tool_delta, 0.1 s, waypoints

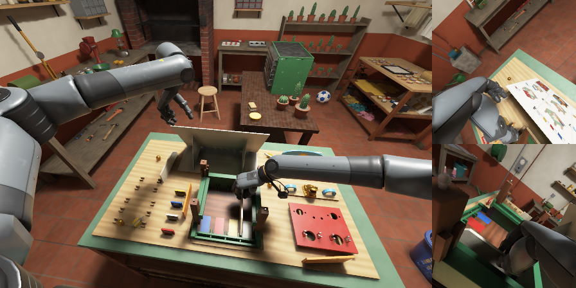R 107 619 340, -9 100 -2, -99 -8 12, 5, tips 17 34 123, 24 56 126, 6 56 124, -14 43 56. L -136 368 529, 41 91 -9, 88 -42 -23, 67, tips 17 -4 124, 27 -87 125, 6 -88 125, -13 -40 67. Base. Head 7 44. Camera 708, 0 69 72, 100 0 0

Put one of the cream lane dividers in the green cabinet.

R501500492500500500511t500495500i501507499m500506500r500497507 L471423511494502495474t500487500i499515500m500516500r500500500 B501500500
